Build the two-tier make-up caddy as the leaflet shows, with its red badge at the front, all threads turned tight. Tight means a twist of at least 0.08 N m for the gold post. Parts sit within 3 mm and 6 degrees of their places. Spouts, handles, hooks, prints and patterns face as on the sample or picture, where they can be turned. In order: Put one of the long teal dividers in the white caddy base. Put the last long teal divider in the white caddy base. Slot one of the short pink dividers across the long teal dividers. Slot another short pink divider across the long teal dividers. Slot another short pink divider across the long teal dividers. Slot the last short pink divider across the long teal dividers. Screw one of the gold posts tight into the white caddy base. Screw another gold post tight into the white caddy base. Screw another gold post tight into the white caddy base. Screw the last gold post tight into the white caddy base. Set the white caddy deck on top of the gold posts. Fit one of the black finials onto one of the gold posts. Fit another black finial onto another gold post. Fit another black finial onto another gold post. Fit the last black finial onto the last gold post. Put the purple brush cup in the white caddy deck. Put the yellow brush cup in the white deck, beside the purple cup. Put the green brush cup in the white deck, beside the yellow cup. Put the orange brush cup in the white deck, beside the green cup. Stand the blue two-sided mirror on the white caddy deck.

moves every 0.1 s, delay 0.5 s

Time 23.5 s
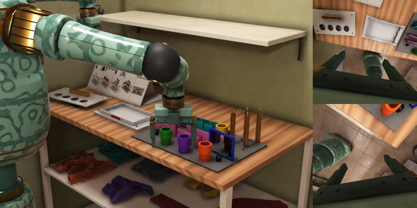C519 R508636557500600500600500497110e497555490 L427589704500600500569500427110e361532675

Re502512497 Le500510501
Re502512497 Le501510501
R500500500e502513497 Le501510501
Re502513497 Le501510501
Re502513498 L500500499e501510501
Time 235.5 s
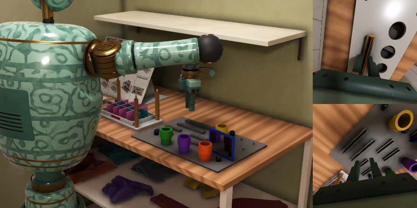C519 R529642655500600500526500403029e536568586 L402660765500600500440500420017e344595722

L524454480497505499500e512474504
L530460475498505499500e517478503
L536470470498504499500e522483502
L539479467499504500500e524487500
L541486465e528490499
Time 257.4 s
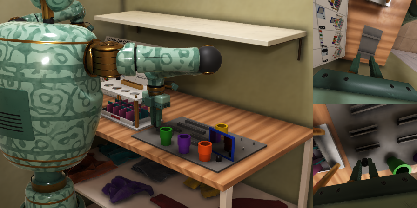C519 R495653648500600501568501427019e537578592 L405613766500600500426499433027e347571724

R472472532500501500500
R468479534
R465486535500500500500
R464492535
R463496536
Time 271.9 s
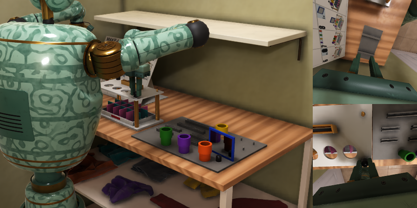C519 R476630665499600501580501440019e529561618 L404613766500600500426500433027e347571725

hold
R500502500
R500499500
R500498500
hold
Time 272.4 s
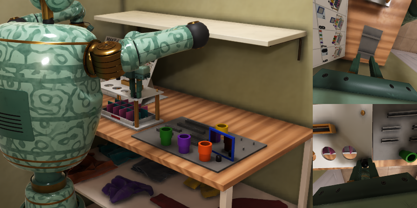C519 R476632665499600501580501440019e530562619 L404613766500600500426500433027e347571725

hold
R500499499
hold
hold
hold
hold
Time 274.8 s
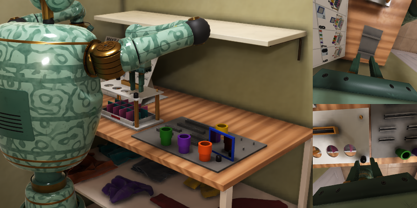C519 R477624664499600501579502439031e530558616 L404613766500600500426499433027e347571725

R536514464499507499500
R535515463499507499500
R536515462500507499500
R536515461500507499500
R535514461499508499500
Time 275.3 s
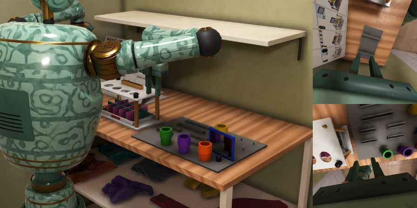C519 R495625647498600501572502430036e536563590 L405613766500600500426499433027e347571725

R535514460499508499500
R535514460499507499500e473519459
R535514459499507499500e472519464
R534513460500507499500e472516469
R534513460500507499500e473516474
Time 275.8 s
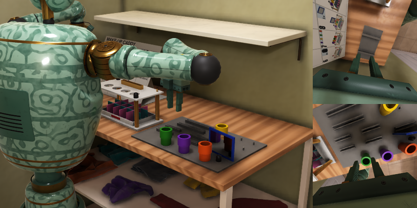C519 R514633627498600501562502421036e531576558 L405613766500600500426499433027e347571725

R534513460499508498500e476514479
R532513463499507498500e481510485
R528512468499506499500e486509490
R522509476499505499500e492506495
R515507484e495504497
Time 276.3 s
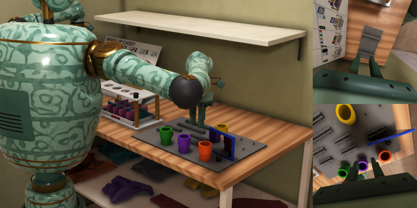C519 R533641605498600502550502414036e515587536 L405613766500600500426500433027e347571725

R508504492500501499500e498504500
hold
hold
hold
R500505499
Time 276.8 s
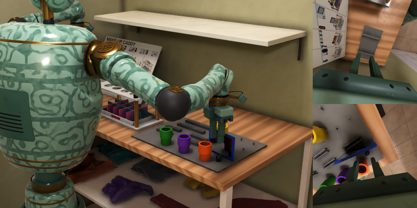C519 R547647589500600501540501409036e506592529 L405613766500600500426499433027e347571725

R501511499
R501517500
R500522500499500501500e501507503
R500523500
R500521500
R500516500
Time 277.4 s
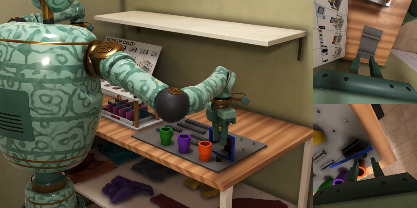C519 R548649588500600501540501408036e505594528 L405613766500600500426499433027e347571725

R499510500
R499505499
Re497505499
hold
R500499500501500500464
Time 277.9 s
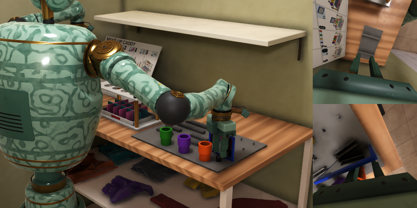C519 R548660588499600500540501408036e506596530 L405613766500600500426500433027e347571725

hold
R500500500
hold
hold
hold
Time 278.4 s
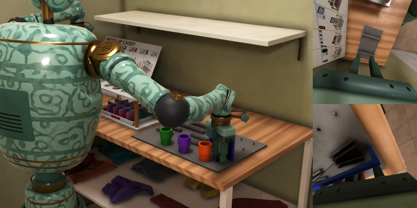C519 R548663588499600500540501408036e505598530 L405613766500600500426499433027e347571725

R500491499
R501480498
R502471495499501499500e499491496
R501465494e499489496
R495464503499501500500e504485499
R488465517499502500500e511485505
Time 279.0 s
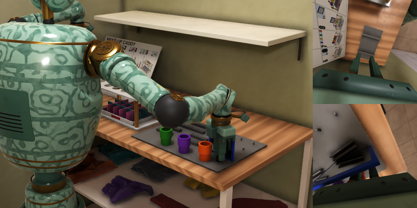C519 R548663588499600501540501408019e505598530 L405613766500600500426500433027e347571725

R482471530499502500500
R478477540500502500500
R476483545500503501500
R476488547e529486529
R476492547501502501500e528490533
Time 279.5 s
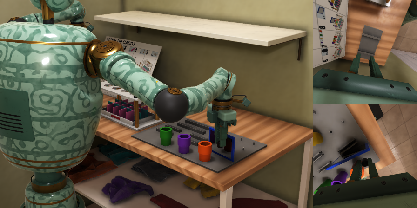C519 R548647587501600501539500408019e505592528 L405613766500600500426500433027e347571725

R475493547501503501500
R475493548
R475493549501502501500
R476492548501503501500
R475491548
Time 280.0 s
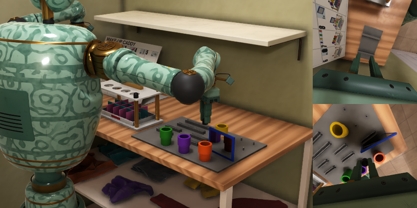C519 R537636608500600499535499406019e518583539 L405613766500600500426499433027e347571725

R475489548501502500500
R476488547501503500500e508481552
R476488547502503500500
R475488548502502500500
R475489548501502500500
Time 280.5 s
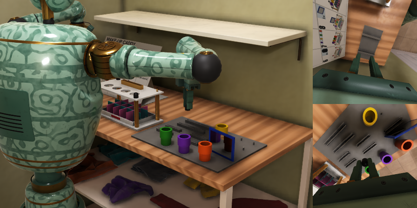C519 R524632634499600499530499405019e532575563 L405613766499600500426499433027e347571725

R476490547501503500500
R477493543
R479496539501502500500
R484498530
R490499520502501500500
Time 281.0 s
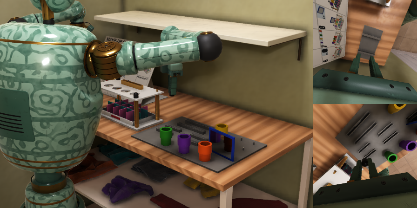C519 R510626661499600500526500403019e536566593 L405613766499600500426499433027e347571725

R496500509
hold
hold
hold
R501502500
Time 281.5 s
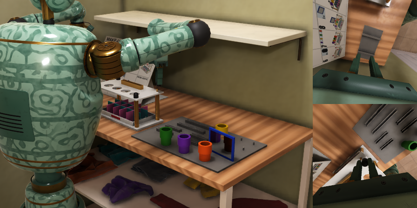C519 R498623682499600500522500402019e530561618 L405613766500600500426499433027e347571725

R501505499499500500500
R501507499
R501507500
R500506500
R499506499
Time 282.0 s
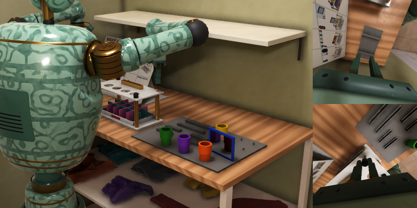C519 R497623685499600501522502402019e529561620 L405613766500600500426499433027e347571725

R499505499
R500505499
R500505499
R500505500
R500507500
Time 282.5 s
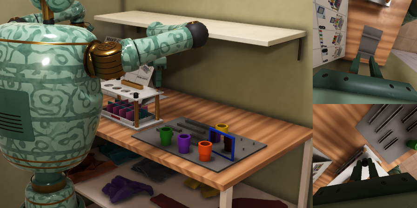C519 R498626685499600500522501402019e529563620 L405613766500600500426499433027e347571725

R501509500
R501510500
R501509500
R501508500
hold
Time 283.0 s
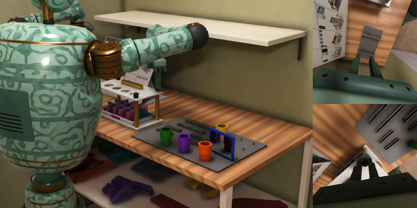C519 R498629685499600501522501402019e529564620 L404613766500600500426500433027e347571725

hold
hold
R500502500
R500499500
R500498500
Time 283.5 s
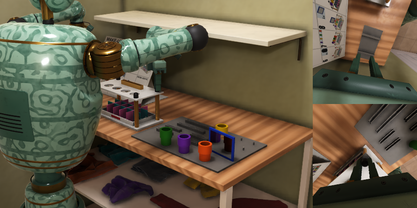C519 R498631685499600501522501402019e529565621 L404613766500600500426500433027e347571725

hold
hold
R500498500500500500512
hold
hold
hold
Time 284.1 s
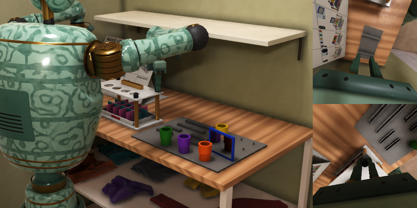C519 R498631685499600500522501402019e529565621 L405613766500600500426499433027e347571725

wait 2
R500491499
R501482498
R503480491
R506484482501500500533
R510492470
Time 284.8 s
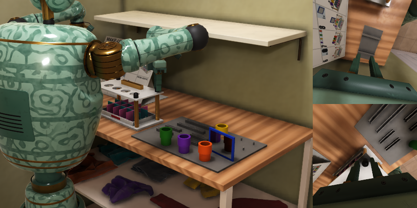C519 R498630685499600500522500402031e529565621 L405613766500600500426499433027e347571725

R512500461
R514507455
R515512453
R515516452499499500500
R515518451
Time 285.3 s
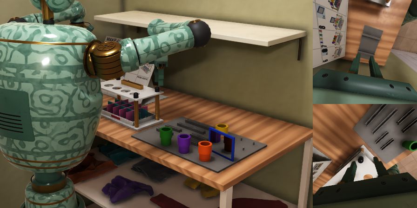C519 R500622680499600502522502402063e530561616 L405613766500600500426499433027e347571725

R515518451
R514518452
R514518452
R514517452
R514516452
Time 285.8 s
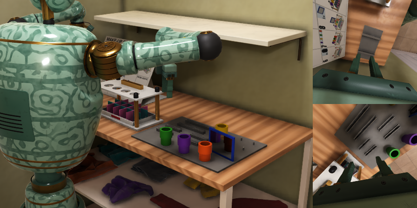C519 R507628655499600502522502403064e536566591 L405613766500600500426499433027e347571725

R513515453
R511515455499499499500
R509514460
R507510471
R504506481e483508483
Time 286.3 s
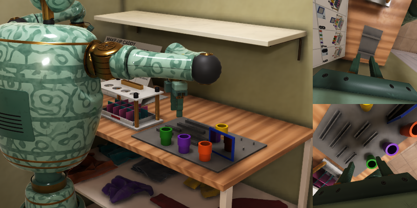C519 R515638628499600502523502403064e531577560 L405613766500600500426499433027e347571725

R502503491e492505491
hold
hold
hold
hold
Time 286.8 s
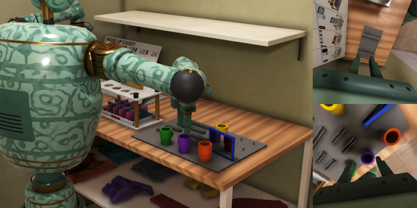C519 R520645608499600501524501403064e516583537 L405613766500600500426500433027e347571725

R499506499
R499512499
R499517499
R499519500
R499516500
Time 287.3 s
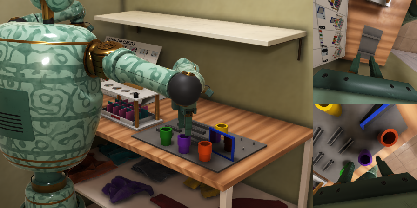C519 R520646607500600501523501403064e514584534 L405613766500600500426499433027e347571725

R500512499e501502502
R500506499e500502501
R500501500500500500500e500502501
Re500501500
R499499500500500500460
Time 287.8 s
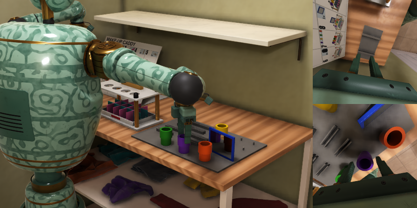C519 R520654607500600501523501403064e515584535 L405613766500600500426499433027e347571725

R499499500500500500460
R500499500500500500460
R500500500500500500490
R500500500500500500490
R500500499500500500490
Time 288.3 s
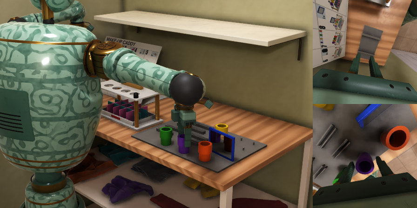C519 R520656607500600500523501403064e516585536 L405613766500600500426500433027e347571725

hold
hold
hold
hold
hold
R500491501
